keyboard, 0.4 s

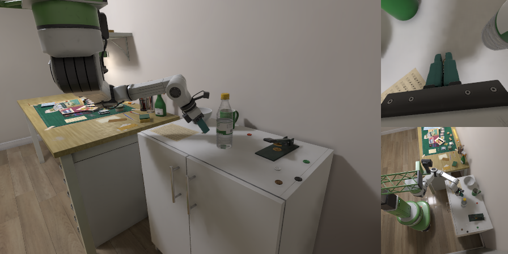R 52 328 879, 51 85 16, 29 0 -96, 7. Camera 370, -1 34 94, 100 4 0

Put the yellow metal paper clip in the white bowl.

> a2 r38 w56 q7 x7
